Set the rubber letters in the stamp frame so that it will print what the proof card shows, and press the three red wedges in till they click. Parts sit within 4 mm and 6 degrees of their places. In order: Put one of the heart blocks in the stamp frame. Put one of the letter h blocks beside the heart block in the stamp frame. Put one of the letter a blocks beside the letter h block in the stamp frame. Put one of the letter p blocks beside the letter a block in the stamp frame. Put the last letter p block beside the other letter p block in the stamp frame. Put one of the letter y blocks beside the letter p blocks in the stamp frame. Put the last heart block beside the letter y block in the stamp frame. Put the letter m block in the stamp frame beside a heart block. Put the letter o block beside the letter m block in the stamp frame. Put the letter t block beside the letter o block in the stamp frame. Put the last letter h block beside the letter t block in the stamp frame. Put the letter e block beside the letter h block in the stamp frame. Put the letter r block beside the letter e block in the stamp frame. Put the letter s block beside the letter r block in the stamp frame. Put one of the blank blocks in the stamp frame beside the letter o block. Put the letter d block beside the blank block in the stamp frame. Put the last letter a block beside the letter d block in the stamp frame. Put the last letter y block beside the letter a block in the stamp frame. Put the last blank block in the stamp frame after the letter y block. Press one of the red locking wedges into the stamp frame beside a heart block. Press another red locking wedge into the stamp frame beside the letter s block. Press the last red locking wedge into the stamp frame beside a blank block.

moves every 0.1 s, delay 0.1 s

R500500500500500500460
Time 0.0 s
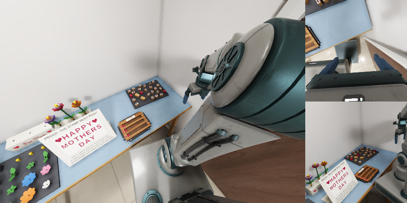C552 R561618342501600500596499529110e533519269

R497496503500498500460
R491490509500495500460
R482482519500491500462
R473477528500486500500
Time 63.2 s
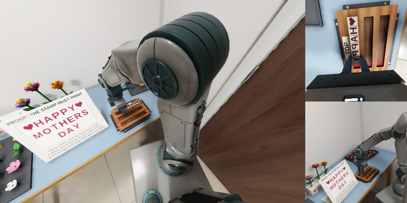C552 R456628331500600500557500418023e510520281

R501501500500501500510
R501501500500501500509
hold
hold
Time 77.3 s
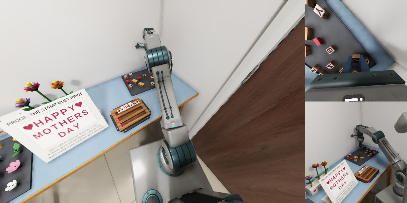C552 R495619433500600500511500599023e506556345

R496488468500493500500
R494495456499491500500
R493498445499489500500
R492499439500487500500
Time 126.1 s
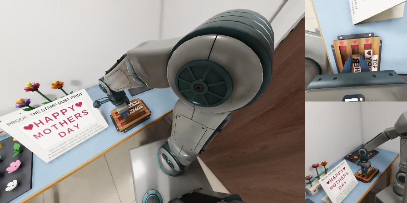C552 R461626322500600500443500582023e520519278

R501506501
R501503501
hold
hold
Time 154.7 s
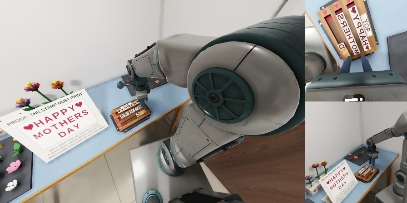C552 R488618343499600499485500599032e525519276

R525500565500541499500
R526500564500541499500
R526501563500541500500
R525501562501540500500
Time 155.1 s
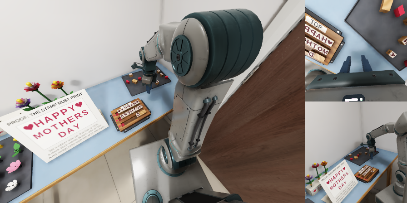C552 R499618368500600499541501591032e521521295

R523501559501537500500
R519504548501530500500
R514508535500522500500
R508510520500513500500e494508519
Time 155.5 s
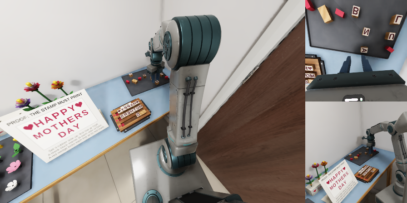C552 R508619390500600500579501562032e520527311

R503510510501507500500
R500507502
R500505500
hold
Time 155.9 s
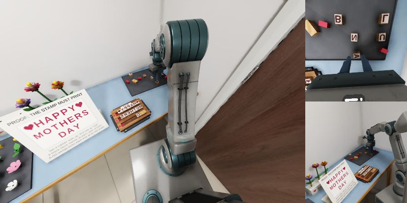C552 R509623394499600500584500554032e518528314

hold
hold
R500505501
R500510502
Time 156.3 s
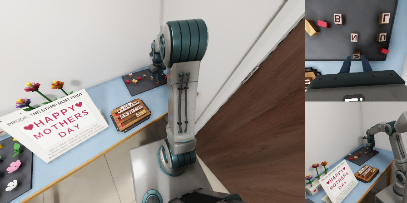C552 R509623394500600501584500554032e518528314

R501513502
R500512501
R500509500
R500507500
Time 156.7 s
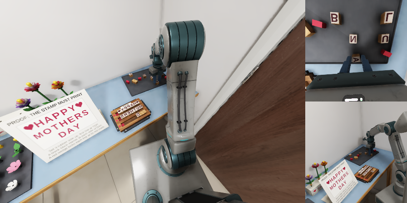C552 R509628395500600500584500554032e518530316

hold
R500501500
hold
R500500499500500500468
R500500500
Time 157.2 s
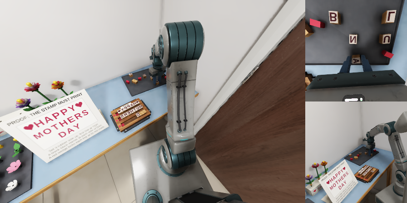C552 R509629395500600500584500554032e518530317

hold
hold
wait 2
R500494500
R500487500
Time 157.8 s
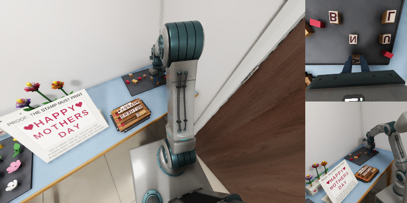C552 R509629395500600500584500554023e518530317

R500479500
R500475498499499500500
R497475493500495500500
R493479485500491500500
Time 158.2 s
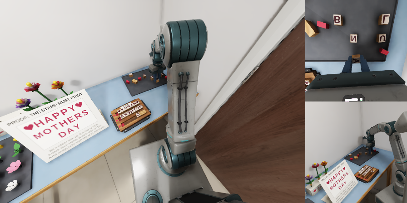C552 R509621394499600500583500555023e519528313

R487487472500483500500
R483495461500476500500
R479499451500471500500
R476500446500468500500
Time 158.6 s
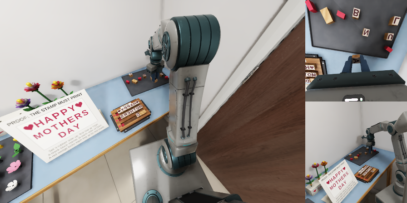C552 R503616382499600501566500575023e520523300

R474500443500466499500
R474500443499465500500
R475499443499465500500
R475500443499465500500
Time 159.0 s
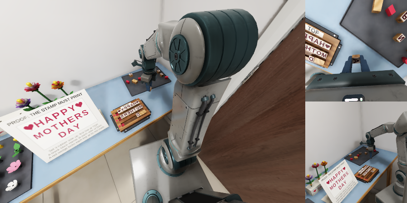C552 R493616359500600500524500597023e523519283

R474500443500466500500
R475500443500466500500
R476499445499466500500
R477500448499468500500
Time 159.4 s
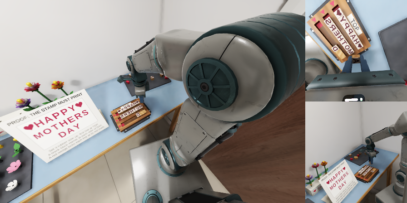C552 R483616336500600501476499597023e527519269

R481502458499475501500
R486504469499482501500
R492508482499489500500
R496513491500494500500
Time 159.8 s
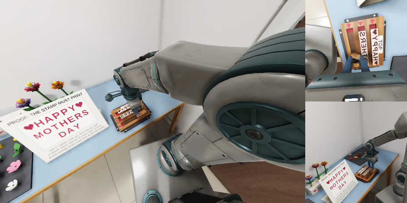C552 R476617321500600500446500584023e530519264

R498514497
R499512500
R500509501
R500506500
